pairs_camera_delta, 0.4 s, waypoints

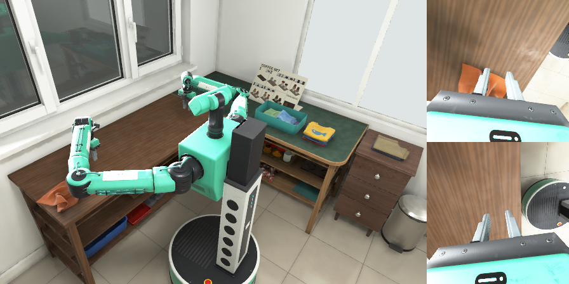R -172 -228 2013, -5 80 60, 82 37 -43, 30. L -643 79 1618, -3 81 59, 89 28 -35, 31. Base. Camera 1963, 5 -80 -60

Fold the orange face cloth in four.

R: position x=-126 y=+58 z=-62 rotation rx=-0.2 ry=-0.9 rz=-0.5 | L: position x=-13 y=+9 z=+2 rotation rx=+0.3 ry=-1.7 rz=-1.3 grip=-1 | base forward=+0 left=+0 turn_left=+0.0
